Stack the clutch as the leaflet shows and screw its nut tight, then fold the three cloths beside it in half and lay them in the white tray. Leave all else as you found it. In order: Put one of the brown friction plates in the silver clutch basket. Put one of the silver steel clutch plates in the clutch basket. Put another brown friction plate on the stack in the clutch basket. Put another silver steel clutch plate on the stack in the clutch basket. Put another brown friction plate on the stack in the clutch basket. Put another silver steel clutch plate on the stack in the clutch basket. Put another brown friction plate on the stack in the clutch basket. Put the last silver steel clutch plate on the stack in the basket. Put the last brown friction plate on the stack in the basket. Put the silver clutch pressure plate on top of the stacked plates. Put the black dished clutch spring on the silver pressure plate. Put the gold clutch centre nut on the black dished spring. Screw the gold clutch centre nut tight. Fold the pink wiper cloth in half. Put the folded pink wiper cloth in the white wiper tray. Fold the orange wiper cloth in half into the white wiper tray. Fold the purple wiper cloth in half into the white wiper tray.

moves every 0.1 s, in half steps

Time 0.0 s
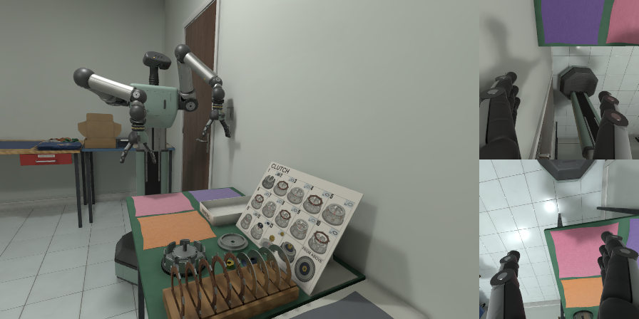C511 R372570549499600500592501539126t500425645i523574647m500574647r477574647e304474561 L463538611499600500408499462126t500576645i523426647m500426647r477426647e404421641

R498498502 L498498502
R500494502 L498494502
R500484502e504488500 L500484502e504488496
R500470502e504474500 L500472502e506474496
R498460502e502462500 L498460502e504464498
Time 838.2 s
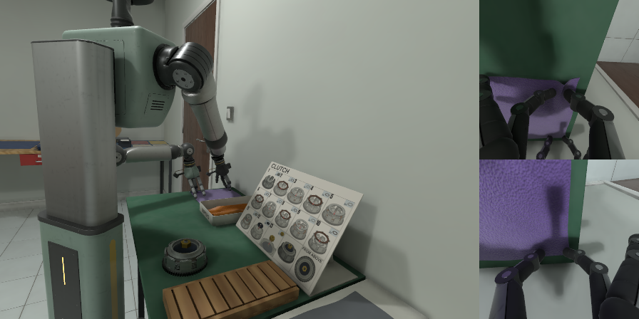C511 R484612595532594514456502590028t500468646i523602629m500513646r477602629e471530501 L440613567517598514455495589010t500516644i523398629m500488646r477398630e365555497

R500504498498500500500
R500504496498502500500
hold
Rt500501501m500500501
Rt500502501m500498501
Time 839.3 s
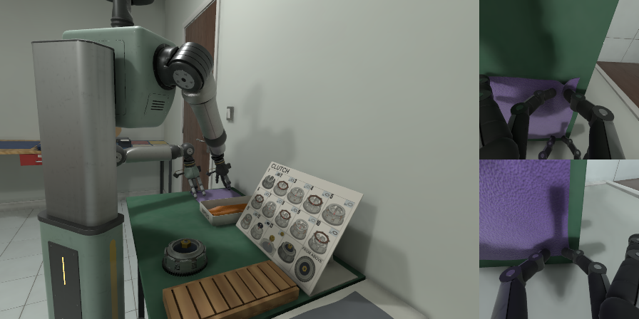C511 R484612595532594512457503590015t500478645i523602629m500511646r477602629e470528502 L440613567517598513455495589010t500516644i523398629m500488646r477398630e365555497

Rt500506498m500505502
Rm500507502
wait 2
Rm500506502
hold
Rm500505502
hold
Rt500491502
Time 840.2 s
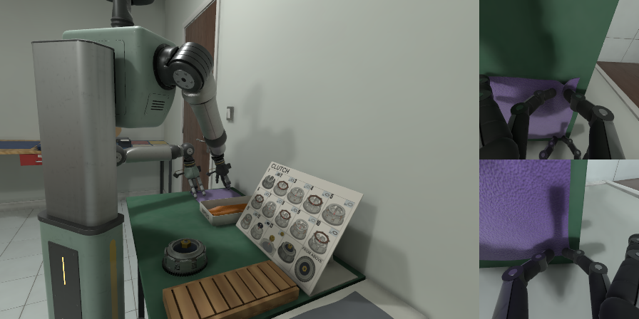C511 R484612595532594512457503590011t500483643i523602629m500512645r477602629e471529502 L440613567517598513455495589010t500516644i523398629m500488646r477398630e365555497

Rt500488503m500504502
Rt500488503
Rt500489502
Rt500488502
Rt500488502
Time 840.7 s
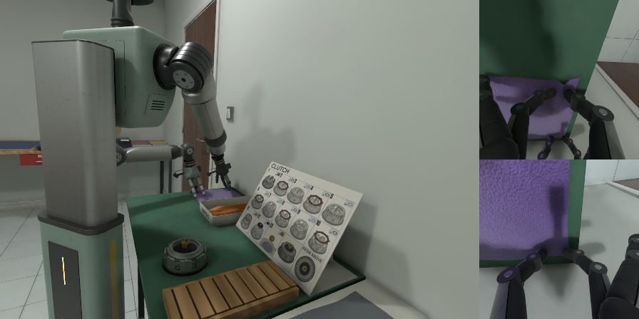C511 R484612595532594512457503590023t500471645i523602629m500512646r477602629e470528502 L440613567517598513455495589011t500516644i523398629m500488646r477398630e365555497

Rt500488502m500505502
R500504496t500488501
Rt500488501m500505502
Rt500490500
hold
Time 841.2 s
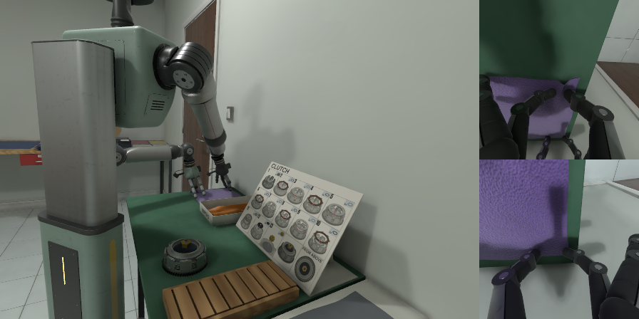C511 R484612595532594512457503590036t500459647i523602629m500513646r477602629e470528502 L440613567517598513455495589010t500516644i523398629m500488646r477398630e365555497

Rt500497498m500501501
Rt500496498
Rt500498499
Rm500502501
Rm500503502
Rm500504502
Rm500505502
R502504494500500500500m500506502
R502504494502498500500
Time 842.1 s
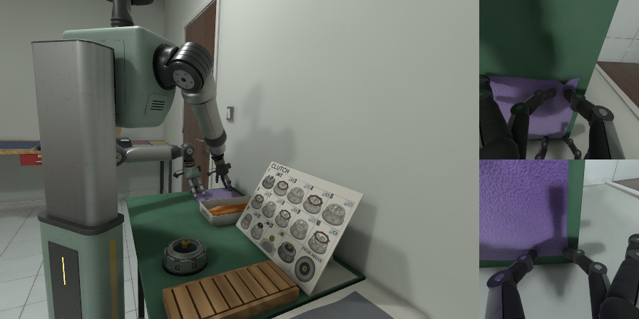C511 R484612595532594513456502590039t500455645i523602629m500512646r477602629e471529502 L440613567517598513455495589010t500516644i523398629m500488646r477398630e365555497

R502506494m500507503
R502506494502500502500
hold
R502506494
R502506494500498500500
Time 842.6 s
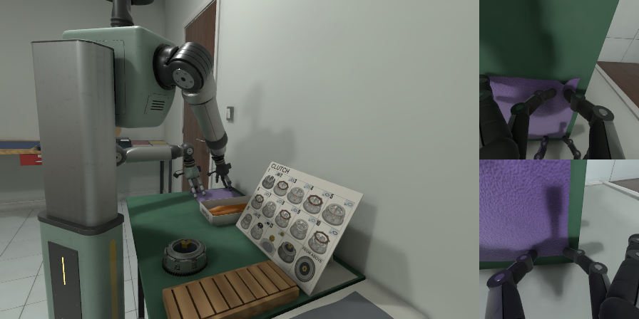C511 R484612595531594515456500590040t500455645i523602629m500513647r477602629e472531500 L440613567517598514455495589010t500516644i523398629m500488646r477398630e365555497

hold
Rm500505502
hold
Rm500504502
R502508496500500500500m500503501
R502508496502500502500
R502508494504500502500m500503501
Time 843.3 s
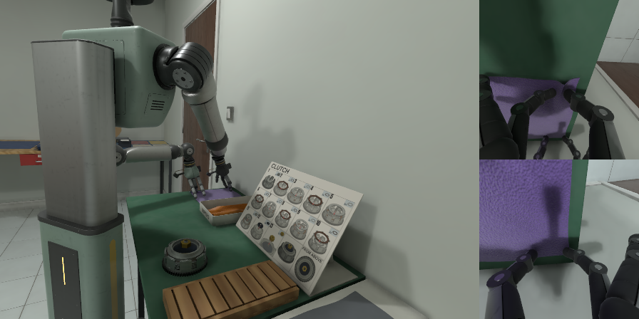C511 R484612595530594517455499589041t500455645i523602629m500514647r477602629e473532498 L440613567517598514455495589010t500516644i523398629m500488646r477398630e365555497

R502508494504498502500t500501500m500502501
Rm500500499
Rm500498500
Rt500501500m500497499
hold
Rt500512500m500499499
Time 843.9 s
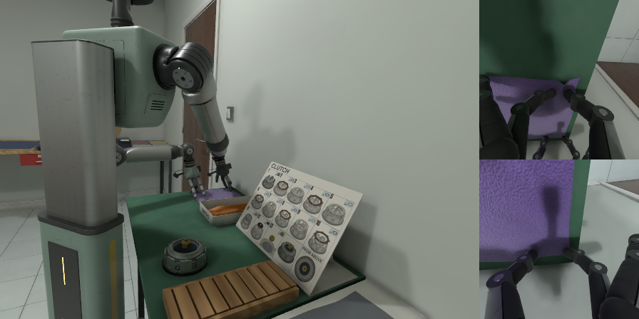C511 R484612594530594518454498589039t500456645i523602629m500513647r477602629e473533497 L440613567517598513455495589010t500516644i523398629m500488646r477398630e365555497

Rt500516501
hold
hold
hold
hold
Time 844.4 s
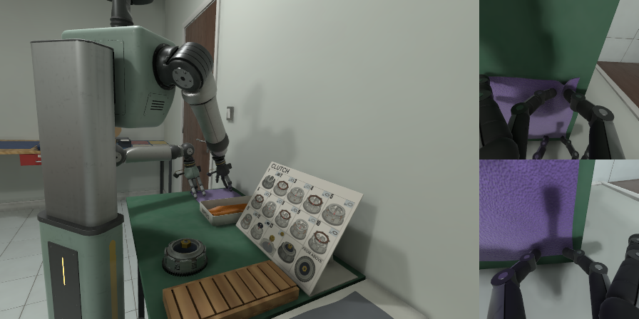C511 R485611593530594517455499589034t500461646i523602629m500513646r477602629e474533497 L440613567517598514455495589010t500516644i523398629m500488646r477398630e365555497

hold
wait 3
R498510504504500502500
R498510504502500502500
R496508504500500500500
R496508504
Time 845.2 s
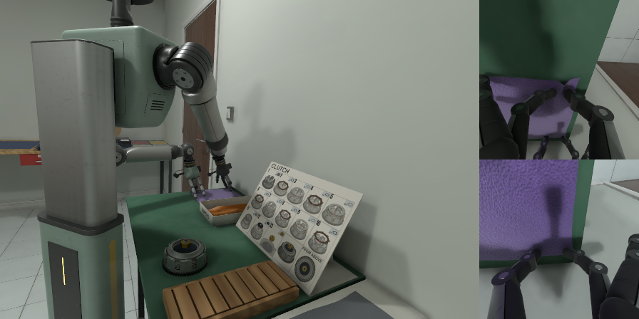C511 R485612594531594514455501589033t500462646i523602629m500513646r477602629e472531499 L440613567517598514455495589010t500516644i523398629m500488646r477398630e365555497

R496508504502500502500
R496506502502500502500
R496506502502500500500
hold
Rt500509499
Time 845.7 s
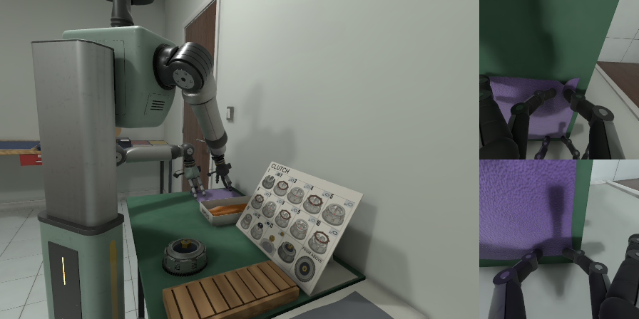C511 R485612594532594513456503590031t500464646i523602629m500512646r477602629e471530501 L440613567517598513455495589010t500516644i523398629m500488646r477398630e365555497

Rm500501501
hold
R496506500502500502500
Rt500509499
R496506500500502500500t500510499m500502501
Rt500512499m500503501
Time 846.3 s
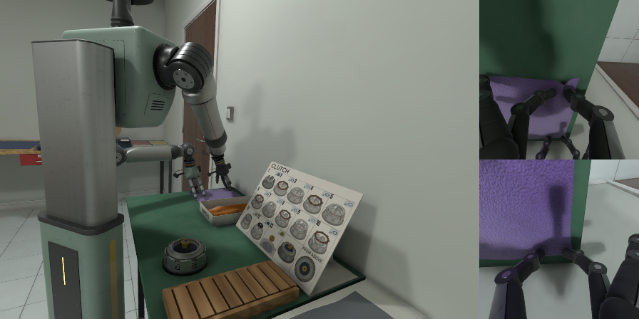C511 R485612594533594512457503590025t500469646i523602629m500511646r477602629e471529501 L440613567517598513455495589010t500516644i523398629m500488646r477398630e365555497

Rt500511499m500505502
Rt500511499m500507503
Rt500511499m500508503
Rt500511498m500508503
hold
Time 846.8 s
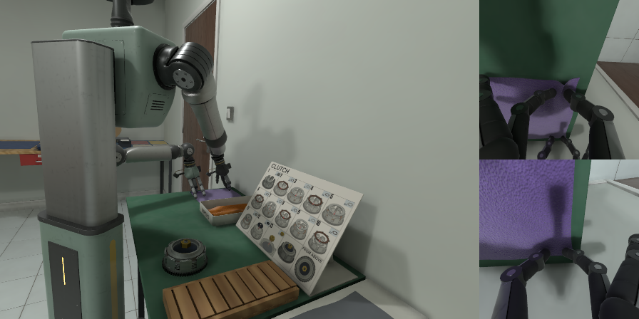C511 R485612594533594512457503590017t500478645i523602629m500512646r477602629e471529501 L440613567517598514455495589010t500516644i523398629m500488646r477398630e365555497

hold
Rt500506499m500502501
Rt500507498m500504501 Lt500499501
Rt500508498m500507502 Lt500490497
Rt500510498m500509503 Lt500490496
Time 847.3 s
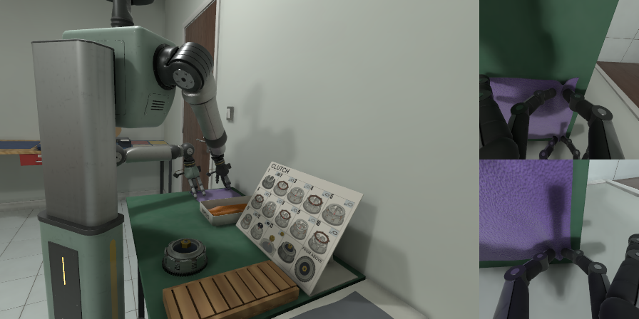C511 R484612594533594513457503590007t500486643i523602629m500510645r477602629e471529501 L440613567517598513455495589007t500513644i523398629m500488646r477398630e365555497

R498504498t500510498m500511504 Lt500489496
Rm500512504 Lt500491496
Rm500513504 Lt500492497
Lt500492497
Lt500492497
Lt500492497
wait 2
R498504496m500506502
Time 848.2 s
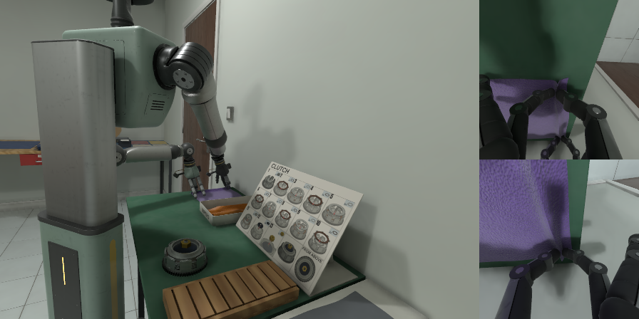C511 R485612594533594513457503590001t500493642i523602629m500512645r477602629e471529501 L440612568517598514455495589000t500503641i523398629m500486646r477398630e365555497

R500504494
Rm500505502
Rm500504502
Rm500503502
Rm500502501
Rt500506498m500497500
Rm500496499
hold
Rt500505498
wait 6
Lt500499500m500506499
hold
hold
L500502498m500506498
hold
hold
hold
hold
hold
R500500496 L500500498
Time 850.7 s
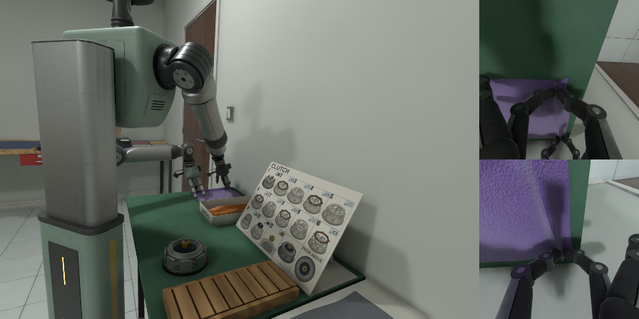C511 R485612594532594513457502590000t500494642i523602629m500512645r477602629e471530501 L440612567517598514455495589000t500504642i523398629m500487646r477398630e365555497

R500498494498498500500 L500496498
R500492494 L500492498
R500488492 L500488496500498498500
R498484492500500502500 L500484494498498498500
R498480490500498502500 L498482494498498498500
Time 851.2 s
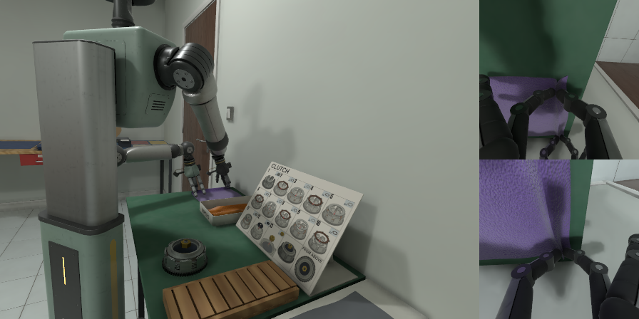C511 R485610593532594513456503590000t500495642i523602629m500513646r477602629e473532499 L440610567517598513454496589000t500504642i523398629m500487646r477398630e366556496

R500480490 L498482496
R502482490 L500482496
R500482490500498500500 L500482496498498498500
R500482490 L500484494
R500480490 L500482492
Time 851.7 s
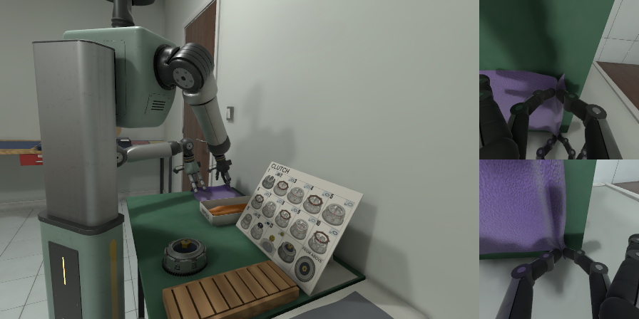C511 R485605591531594513454503589000t500495642i523602629m500513646r477602629e475535495 L440606566519598512453498588000t500504642i523398629m500487646r477398630e367556494

R501482488502498500500 L500482492
R501484488 L500482492
R501484488 L500482492500498498500
R499482488500498502500 L500484492498498498500
R501484486 L498486492
